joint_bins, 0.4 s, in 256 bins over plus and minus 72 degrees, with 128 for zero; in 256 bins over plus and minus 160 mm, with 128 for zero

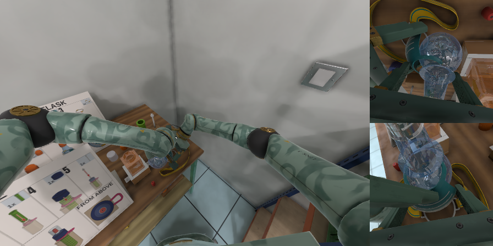R joints 68 11 -85 57 -89 74 -104, 478 39 844, -29 62 -73, 91 41 -2, 90. L joints 91 16 -113 107 83 -99 152, 466 73 898, 43 18 -88, -38 93 0, 84. Torso joints 353. Base. Camera 142 -10 1392, 70 -8 -71, -12 -99 0

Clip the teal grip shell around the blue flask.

128 126 128 129 127 126 131 186 128 129 128 130 128 128 128 158 128 128 128 128
